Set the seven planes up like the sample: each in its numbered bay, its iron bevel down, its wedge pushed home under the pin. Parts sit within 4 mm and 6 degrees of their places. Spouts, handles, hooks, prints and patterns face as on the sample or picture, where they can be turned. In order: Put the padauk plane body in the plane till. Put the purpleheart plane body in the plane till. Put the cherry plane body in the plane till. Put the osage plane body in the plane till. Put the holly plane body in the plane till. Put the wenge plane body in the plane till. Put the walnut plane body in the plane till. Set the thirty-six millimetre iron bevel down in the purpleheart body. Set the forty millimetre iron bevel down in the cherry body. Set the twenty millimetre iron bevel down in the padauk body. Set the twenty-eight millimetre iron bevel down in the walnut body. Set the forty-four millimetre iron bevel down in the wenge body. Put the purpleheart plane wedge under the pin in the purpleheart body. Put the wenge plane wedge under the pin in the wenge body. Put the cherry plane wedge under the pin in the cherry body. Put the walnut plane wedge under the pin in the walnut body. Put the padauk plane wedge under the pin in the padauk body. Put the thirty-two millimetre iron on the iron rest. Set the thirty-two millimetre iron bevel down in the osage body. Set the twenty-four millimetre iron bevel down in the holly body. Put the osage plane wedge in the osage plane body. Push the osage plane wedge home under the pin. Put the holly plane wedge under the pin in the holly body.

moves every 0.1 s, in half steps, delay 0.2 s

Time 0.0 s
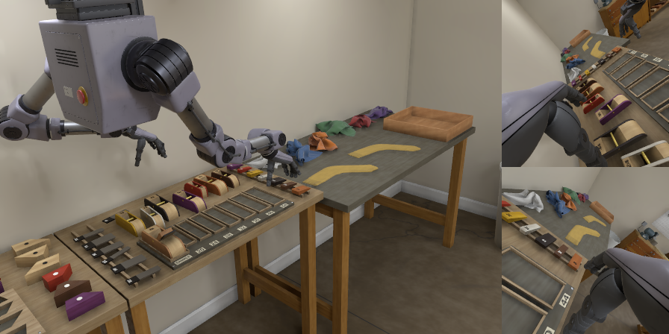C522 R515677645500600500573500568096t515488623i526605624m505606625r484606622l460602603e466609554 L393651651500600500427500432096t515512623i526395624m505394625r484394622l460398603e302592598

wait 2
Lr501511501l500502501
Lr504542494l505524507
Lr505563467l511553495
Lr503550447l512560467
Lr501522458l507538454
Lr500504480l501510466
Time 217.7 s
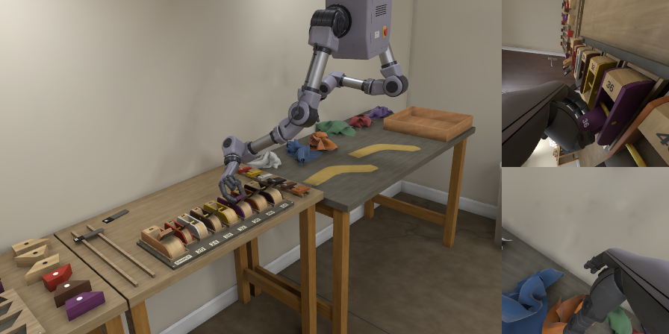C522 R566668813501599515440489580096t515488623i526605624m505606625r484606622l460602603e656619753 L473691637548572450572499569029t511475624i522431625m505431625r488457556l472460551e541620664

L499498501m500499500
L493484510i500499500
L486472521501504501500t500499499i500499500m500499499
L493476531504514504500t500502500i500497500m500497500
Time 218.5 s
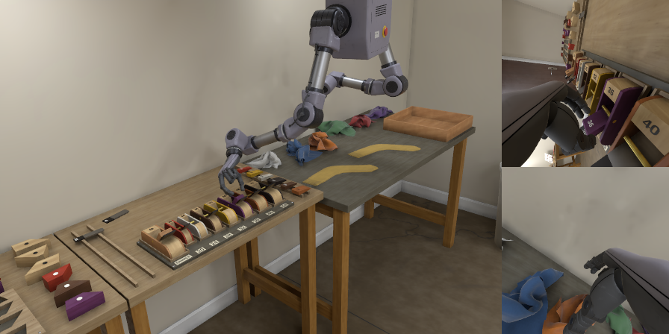C522 R566668813501599515440489580096t515488623i526605624m505606625r484606622l460602603e656619753 L473686644539576448581499559040t512480624i523426625m505425625r488458557l472461552e546621662

L532502544515534508500i501494500m500494500r500500504l500501504
L532502544517534506500i500498500m500498500r500500503l500501503
L534502543515534505500t501501500i500501500m500501500
L534502540515532505500i500502500m500502500l500500501
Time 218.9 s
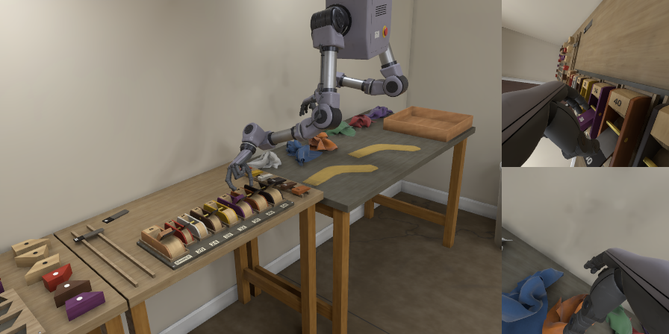C522 R566668813501599515440489580096t515488623i526605624m505606625r484606622l460602603e656619753 L479686654520583449593500537058t514489624i524416625m505416625r489460565l473462558e562622656

L531502540517532504500
L532502541517534501500
L532502541517532501500
L532504538517532501500
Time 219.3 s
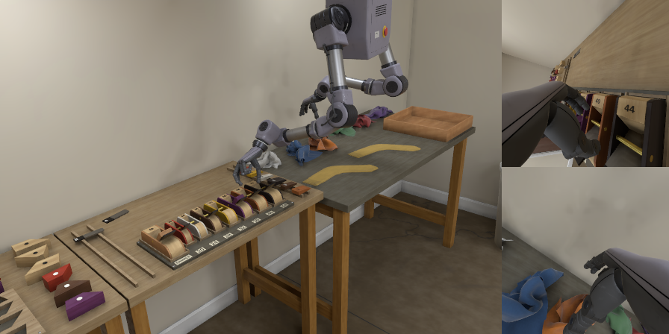C522 R566668813501599515440489580096t515488623i526605624m505606625r484606622l460602603e656619753 L487686665504590457600499508057t515489624i524418625m505417625r489460566l473462559e579619651

L532504538518534499500
L531504540517534498500
L531504540516532496500
L531506540517532495500
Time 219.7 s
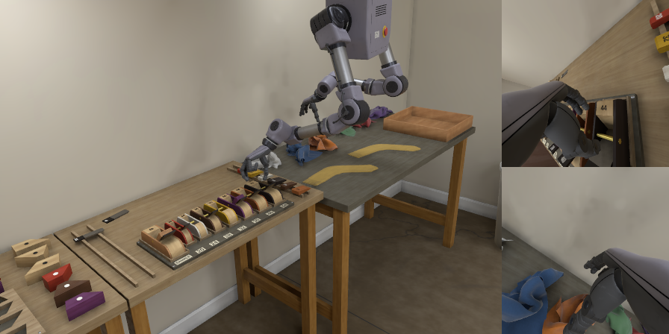C522 R566668813501599515440489580096t515488623i526605624m505606625r484606622l460602603e656619753 L493687673496594467599500486057t515489624i524418625m505417625r489460566l473462559e586616648

L529506538517534495500
L529506538516534494500
L529504538516532494500
L529504538514532492500
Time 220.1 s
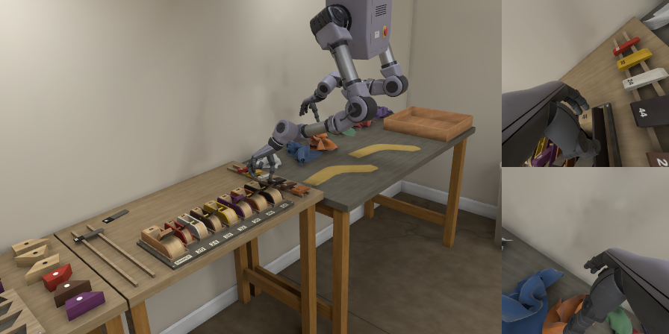C522 R566668813501599515440489580096t515488623i526605624m505606625r484606622l460602603e656619753 L499688682492598480592500461057t515489624i524418625m505417625r489460566l473462559e592613646

L529506538515532489500
L528508539515534489500
L527508535513532491500
L520508528510524491500
